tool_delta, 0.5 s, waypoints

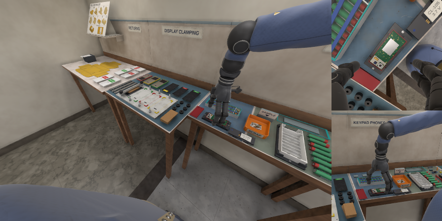R 261 404 451, -1 100 0, -7 0 -100, 123, tips 0 -75 177, 15 70 178, -15 71 178. Camera 471, 0 65 76, 100 0 0

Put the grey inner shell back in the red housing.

R542534502500500524466t500514500i500477500m500477500
